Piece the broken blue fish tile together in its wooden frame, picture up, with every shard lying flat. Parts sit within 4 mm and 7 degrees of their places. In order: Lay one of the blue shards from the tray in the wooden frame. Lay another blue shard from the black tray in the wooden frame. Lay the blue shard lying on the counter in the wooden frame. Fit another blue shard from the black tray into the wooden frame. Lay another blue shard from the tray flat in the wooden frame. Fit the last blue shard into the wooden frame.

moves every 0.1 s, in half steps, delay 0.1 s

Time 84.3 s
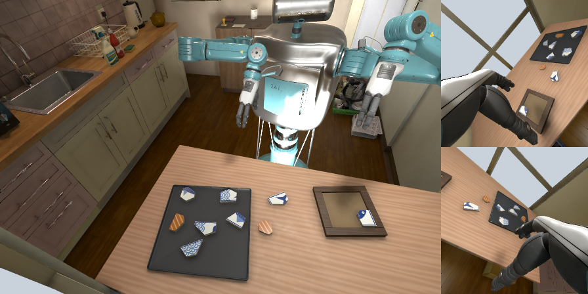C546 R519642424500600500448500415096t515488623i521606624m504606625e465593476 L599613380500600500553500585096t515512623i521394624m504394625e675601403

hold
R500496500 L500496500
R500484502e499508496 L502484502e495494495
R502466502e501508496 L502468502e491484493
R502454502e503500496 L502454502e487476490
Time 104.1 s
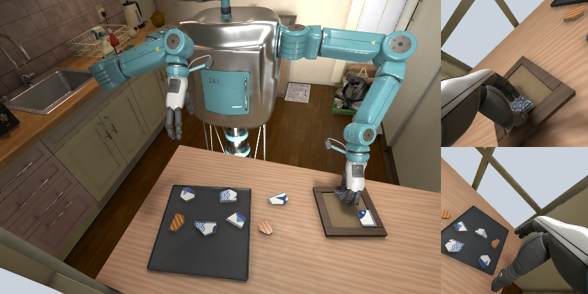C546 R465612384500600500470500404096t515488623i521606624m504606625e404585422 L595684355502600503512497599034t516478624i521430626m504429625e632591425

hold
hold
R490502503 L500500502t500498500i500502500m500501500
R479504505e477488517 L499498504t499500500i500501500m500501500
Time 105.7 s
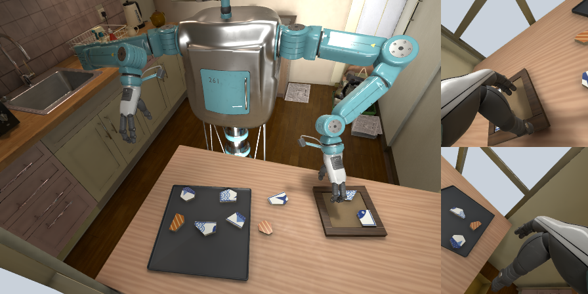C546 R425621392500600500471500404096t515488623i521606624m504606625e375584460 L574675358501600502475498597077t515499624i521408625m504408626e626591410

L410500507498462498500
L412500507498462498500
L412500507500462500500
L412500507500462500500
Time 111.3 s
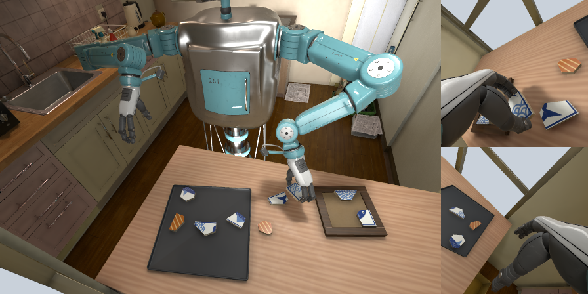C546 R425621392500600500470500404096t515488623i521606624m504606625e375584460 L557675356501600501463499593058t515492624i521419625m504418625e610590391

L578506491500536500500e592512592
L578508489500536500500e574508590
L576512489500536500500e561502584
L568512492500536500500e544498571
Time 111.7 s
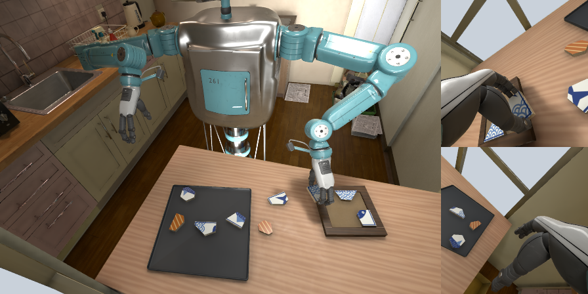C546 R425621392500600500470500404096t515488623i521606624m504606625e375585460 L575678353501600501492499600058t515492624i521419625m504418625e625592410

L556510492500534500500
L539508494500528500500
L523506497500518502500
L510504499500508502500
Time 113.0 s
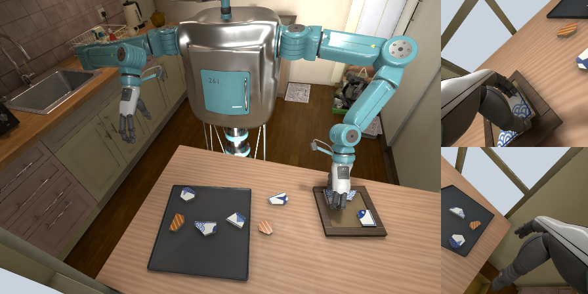C546 R425621392500600500470500404096t515488623i521606624m504606625e375584460 L582682352501600503511497599058t515492624i521419625m504418625e629592416

L502508502
L502506500
L502506500
L500506502
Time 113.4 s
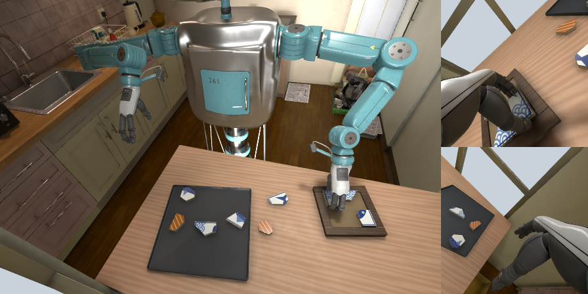C546 R425621392500600500470500404096t515488623i521606624m504606625e375584460 L583684353501600503511497599058t515492624i521419625m504418625e629592416

L497506504
hold
hold
hold
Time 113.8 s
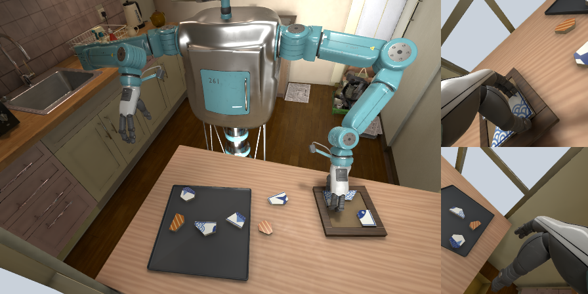C546 R425621392500600500470500404096t515488623i521606624m504606625e375584460 L582685353502600503511497599058t515492624i521419625m504418625e628593416

L500500502t500497500i500502500m500501500
L499498504t499500500i500501500m500501500
L499496504t500501500i500499500m500499500
L499492504t500502500i500498500m500498500
L502490502t500502500i500497500m500497500
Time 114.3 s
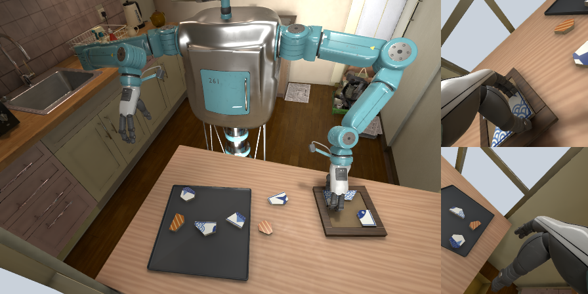C546 R425621392500600500470500404096t515488623i521606624m504606625e375584460 L582684354502600503511497599061t515493624i521417625m504416625e629592416

L500486502t500503500i500497500m500497500
L490476503500498500500t500508500i500490500m500491500
L475468503500494500500i500490500m500491500
L455468504498490500500t500504500
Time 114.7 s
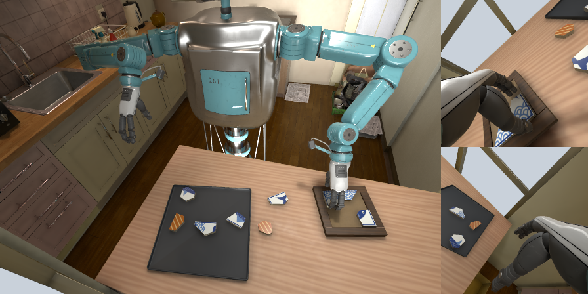C546 R425621392500600500470500404096t515488623i521606624m504606625e375584460 L580679354502600503509497600077t515500625i522408625m504408625e629592417

L432472506498488500500
L412484509498488502500
L398498509500488502500
L391512511500486500500e427520407
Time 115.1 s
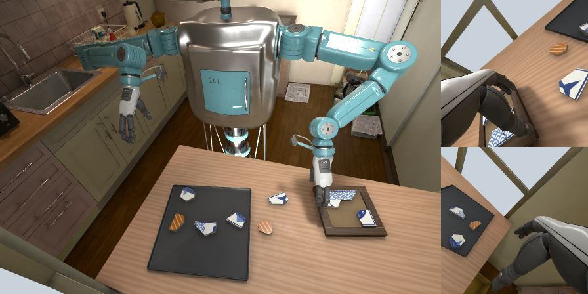C546 R425621392500600500470500404096t515488623i521606624m504606625e375584460 L563676356501600501500499600080t515501624i521406625m504406625e623594406

L393524511498486500500e414528409
L406534511498486500500e414532423
L422538509498488502500
L447530506500490502500
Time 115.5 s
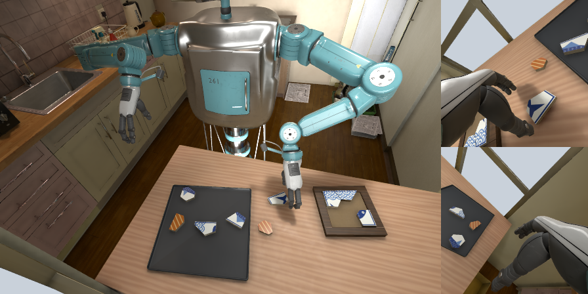C546 R425621392500600500470500404096t515488623i521606624m504606625e375584460 L543682358501600500490500600080t515501624i521406625m504406625e605600390

L467520503500494502500
L486510502
L496506501
hold
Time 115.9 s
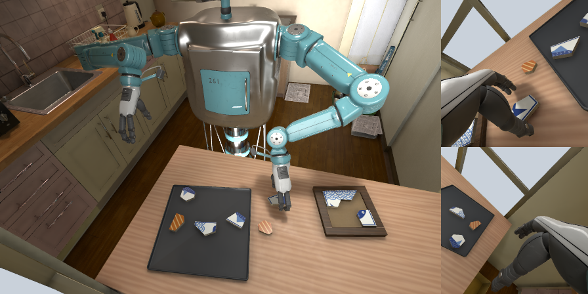C546 R425621392500600500470500404096t515488623i521606624m504606625e375584460 L538685358500600500487500599080t515501624i521406625m504406625e600603387

hold
hold
Lt501496500i500506500m500505500
L500502498
L500504500498500500500t500496500i500506500m500505500
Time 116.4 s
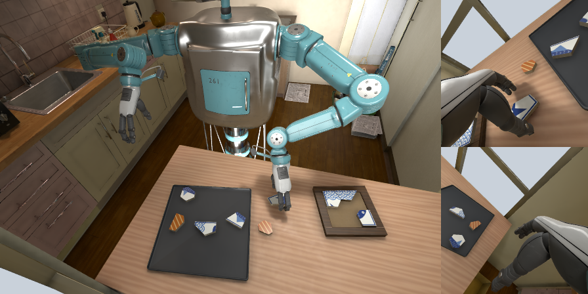C546 R425621392500600500470500404096t515488623i521606624m504606625e375584460 L538685358500600500487500599073t515498625i521410625m504409625e600603387

Lt500496500i500506500m500505500
L500502500t500496500i500506500m500505500
L498504500t500496500i500506500m500505500
L498508500t500496500i500506500m500505500
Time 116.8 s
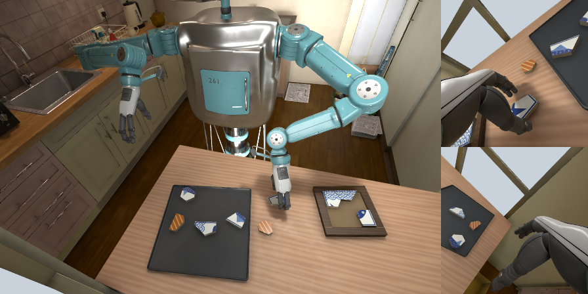C546 R425621392500600500470500404096t515488623i521606624m504606625e375584460 L538686358500600499488501599062t515494625i521418625m504415625e600604387

L500510500498500500500t500496500i500505500m500505500
L500512500t500496500i500505500m500505500
L500514500t500496500i500505500m500505500
L500510500t500496500i500504500m500505500
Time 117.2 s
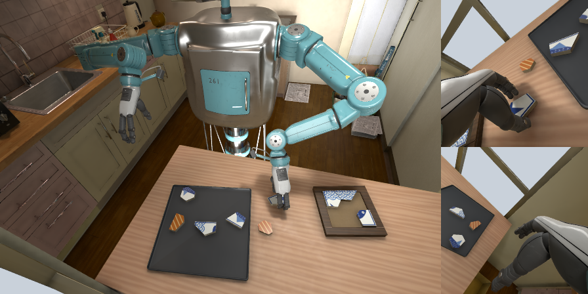C546 R425621392500600500470500404096t515488623i521606624m504606625e375584460 L538689358500600498488502599051t515489625i521424625m504421625e599606387

L500506500t500496500i500505500m500505500
Lt500495500i500504500m500505500
Lt500495500i500504500m500505500
Lt500495500i500504500m500505500
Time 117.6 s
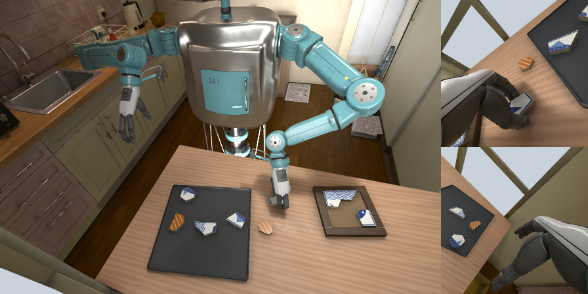C546 R425621392500600500470500404096t515488623i521606624m504606625e375584460 L538689358500600498488502599040t515484625i521429625m504428625e599606387

Lt500495500i500504500m500505500
Lt500500499i500504500m499500500
Li500504500m500499499
Lt500495499i500501500m500502499
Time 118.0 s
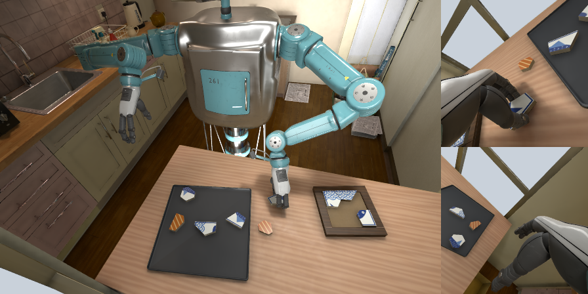C546 R425621392500600500470500404096t515488623i521606624m504606625e375584460 L538689358500600498488502599038t515484624i521433625m504429625e599606387

Lt500491499i500501499m500504499
Lm500503500
Lt500493500
L500494500t500494500i499503500
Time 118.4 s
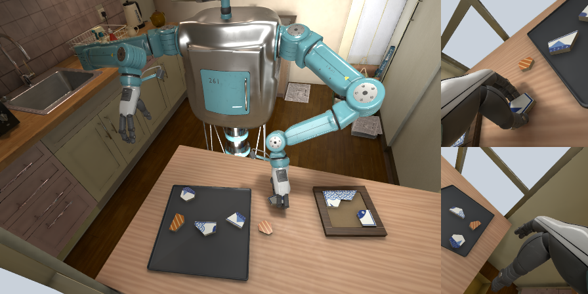C546 R425621392500600500470500404096t515488623i521606624m504606625e375584460 L538689358500600498488502599036t516481624i521432625m504429626e599606387

L502486500500498500500m500504499
L507472497500492500500
L511462494500486500500
L520458489500478500500
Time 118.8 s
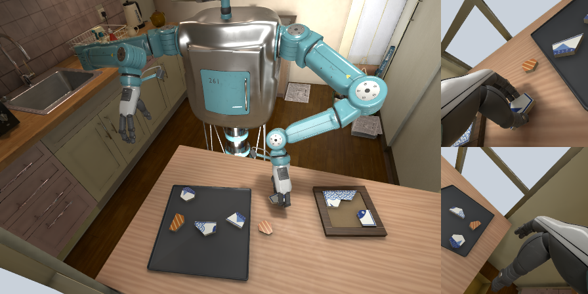C546 R425621392500600500470500404096t515488623i521606624m504606625e375584460 L539684357500600498482502598036t515482625i521432626m504429626e600604387

L533458483500468500500
L544462478502464502500
L550468475502464502500
L552480473502464500500
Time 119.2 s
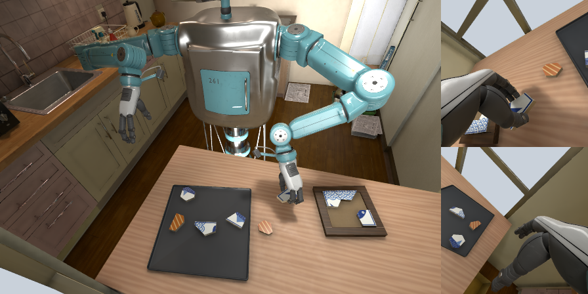C546 R425621392500600500470500404096t515488623i521606624m504606625e375584460 L548676353499600499459500591036t515482625i521432626m504430626e604600389

L552490473502464500500
L553496471502464500500
L555498472500464500500
L554500474500464500500
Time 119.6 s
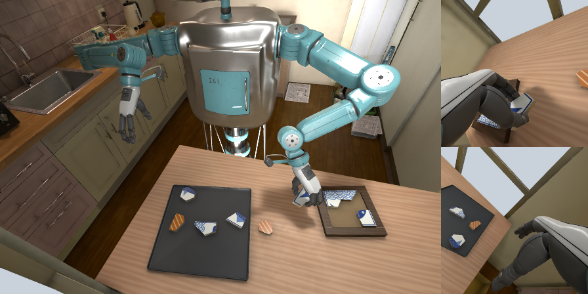C546 R425621392500600500470500404096t515488623i521606624m504606625e375584460 L561675347499600500434499575036t515482625i521432626m504430626e607599391

L552500473502464500500e502492500
L552504473502464500500
L553506471500464500500
L554510474500464500500
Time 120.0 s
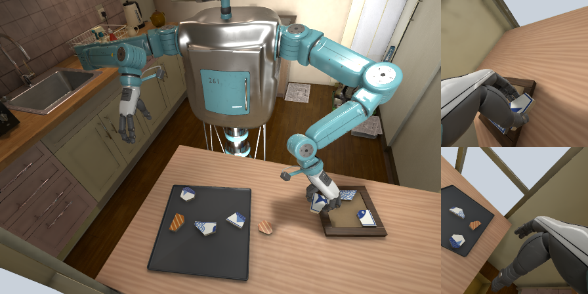C546 R425621392500600500470500404096t515488623i521606624m504606625e375584460 L571676342498600501418498557036t515482625i521432626m504430626e608598391

L552512473502464500500
L546512478502464500500
L537510481502466500500
L526508488502474500500
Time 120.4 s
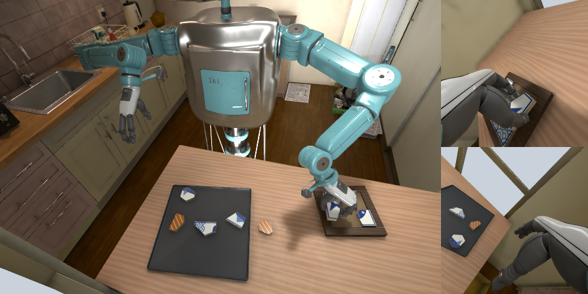C546 R425621392500600500470500404096t515488623i521606624m504606625e375584460 L580679337497600502406497534036t515482625i521432626m504430626e606599390

L515506492500482500500
L507504497t499494499i501503499
L502504498
L500504500500500498500
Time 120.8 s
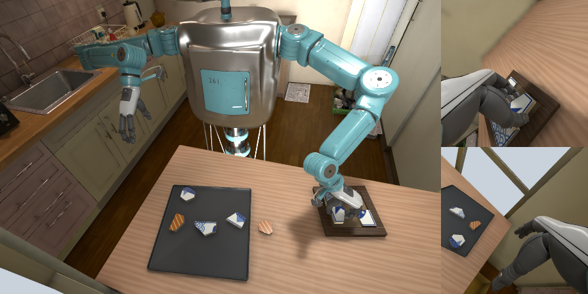C546 R425621392500600500470500404096t515488623i521606624m504606625e375584460 L583680336497600501404497526036t515482625i521433625m504430626e605600390

hold
L498500500500500500500
hold
L500498500
L502498498502502500500
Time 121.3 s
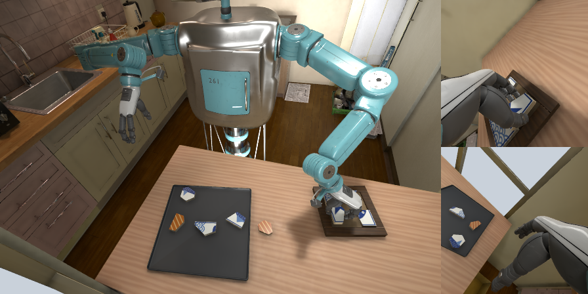C546 R425621392500600500470500404096t515488623i521606624m504606625e375584460 L582680336497600501404497526036t515482624i522433625m504430626e605601389

L503498494506504499500
L503500492506504499500
L501504496
L500510500
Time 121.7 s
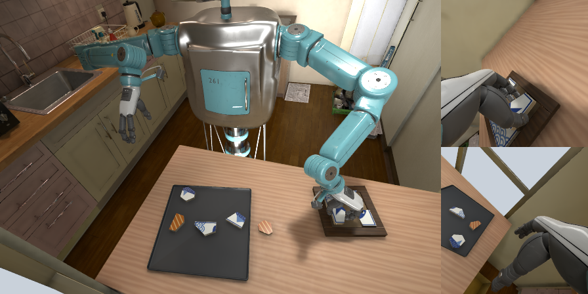C546 R425621392500600500470500404096t515488623i521606624m504606625e375584460 L583681335498600505404497528036t515482624i522433625m504430626e604601389

L500514500
L500514502
L499508504
L501504504
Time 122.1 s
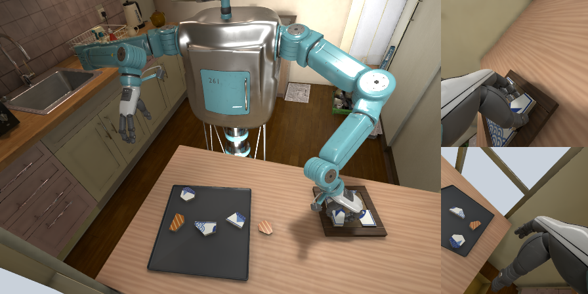C546 R425621392500600500470500404096t515488623i521606624m504606625e375584460 L583683335498600505404497528036t515482624i522433625m504429626e604602389

L502504502
L500506502
L496506499
L496504497
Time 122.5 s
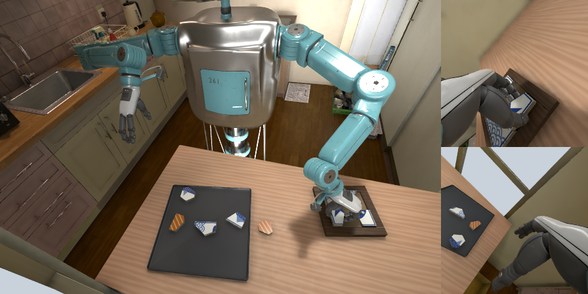C546 R425621392500600500470500404096t515488623i521606624m504606625e375584460 L583684336498600505404497528036t515482624i522433625m504430626e603602389

Lt501494499
L500500500
hold
hold
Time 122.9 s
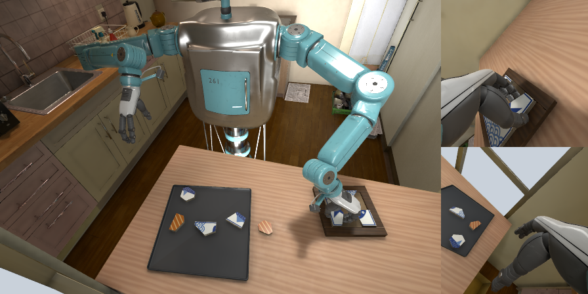C546 R425621392500600500470500404096t515488623i521606624m504606625e375584460 L583685335498600505404497528035t515482624i522433625m504430626e603602388

L498500502t500497500i500501500m500502499
L496498501t499500500i500501500m500500501
L496496501t500501500i500499500m500499500
L496492501t500502500i500498500m500499500
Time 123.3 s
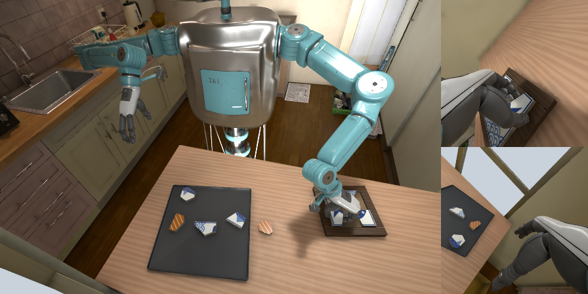C546 R425621392500600500470500404096t515488623i521606624m504606625e375584460 L582685336498600505404497528037t515482624i522432625m504428626e603602388

L498490500t500503500i500498500m500498499
L498490500500502500500t500504500i500497500m500497500
L494484501500508500500t500508500i500489500m500491500
L486478502500514500500i500487500m500490500
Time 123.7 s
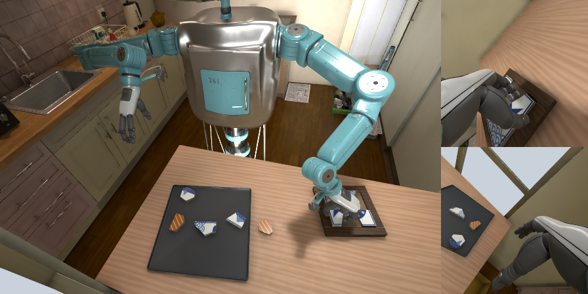C546 R425621392500600500470500404096t515488623i521606624m504606625e375584460 L582683336498600505405497530043t515486624i522428626m504425626e604601389

L473474502500524500500t500504500
L463476503498534502500t500501500
L451478503498538502500i499499500
L445482504498538502500t500499500
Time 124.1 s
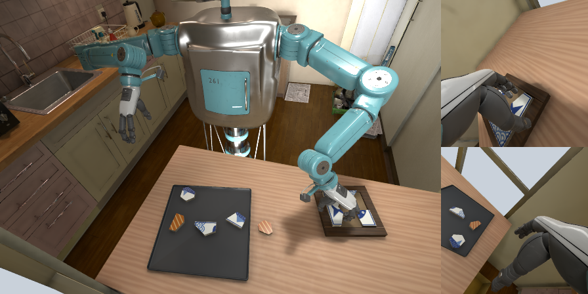C546 R425621392500600500470500404096t515488623i521606624m504606625e375584460 L575677336498600504412497548059t515491624i522417626m504416626e605599389

L439488503500538502500
L439494503500538502500
L439498503498538502500
L439500505498538502500e487494490
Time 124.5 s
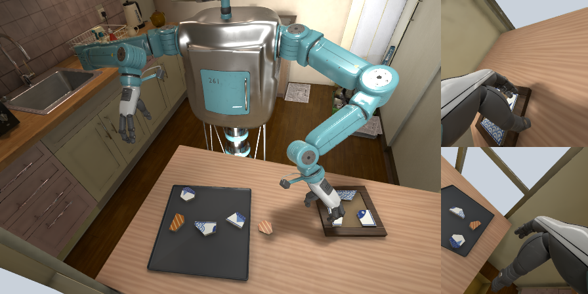C546 R425621392500600500470500404096t515488623i521606624m504606625e375584460 L563675337499600504429496570058t515490624i521417626m504416626e603599388

L439500505500538500500
L439500503500538500500
L439500505498538502500
L441500506498538502500
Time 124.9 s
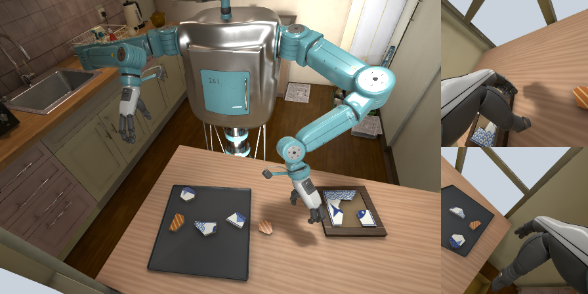C546 R425621392500600500470500404096t515488623i521606624m504606625e375585460 L549675338499600503451497587058t515490624i521417626m504416626e600598385

L441500504500538502500
L439500503500538502500
L441500504498538502500
L439500505498538500500
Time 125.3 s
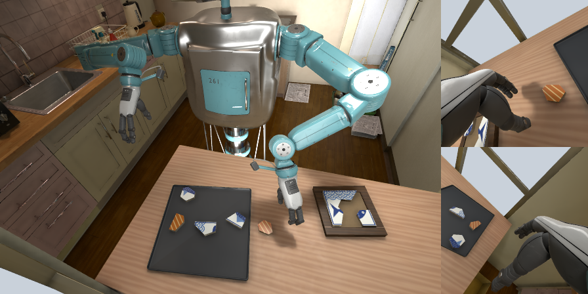C546 R425621392500600500470500404096t515488623i521606624m504606625e375585460 L537675338499600502478497597058t515490624i521417626m504416626e596598383

L441500506498538500500
L439500503500538502500
L441502504500538502500
L439504503498538500500
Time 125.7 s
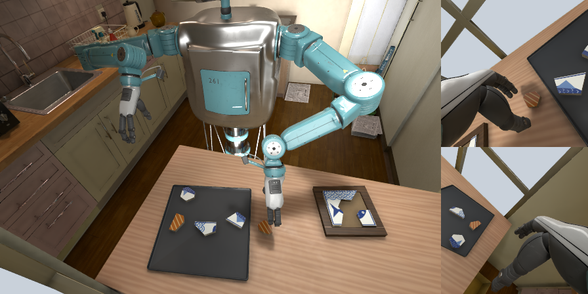C546 R425621392500600500470500404096t515488623i521606624m504606625e375585460 L524675339500600502506498600058t515490624i521417626m504416626e591599381

L439508503498538500500
L439514505500538502500
L441522506500538502500e465502489
L443526504498538500500
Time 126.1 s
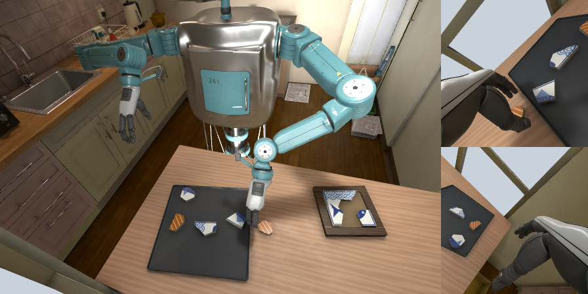C546 R425621392500600500470500404096t515488623i521606624m504606625e375585460 L511678340500600501533499594058t515490624i521417626m504416626e584599378

L449526503498538500500
L457524504500536500500
L471518502500528500500
L484510500500518502500
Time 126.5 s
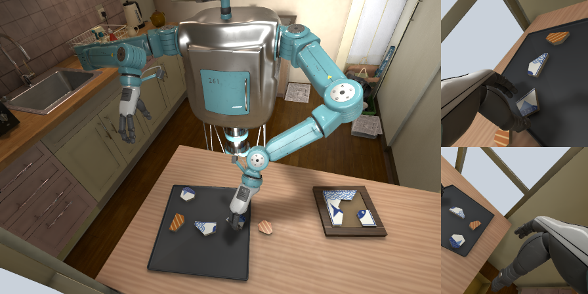C546 R425621392500600500470500404096t515488623i521606624m504606625e375585460 L501683341501600500557499582058t515490624i521417626m504416626e577600377

L494508501500508502500
L498506502
hold
hold
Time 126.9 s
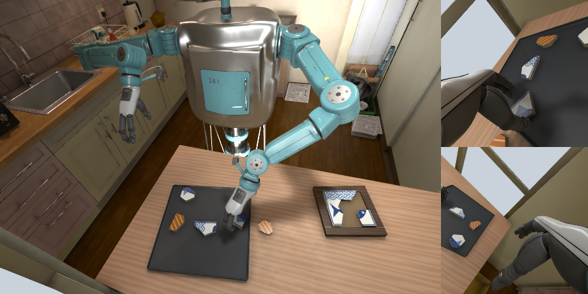C546 R425621392500600500470500404096t515488623i521606624m504606625e375585460 L499684341500600500562500579058t515490624i521417626m504416626e577601377

hold
L500508500t500495500i500505500m500505500
L500516500498500502500
L500518502t500495500i500505500m500506500
L500514500t500496500i500505500m500506500
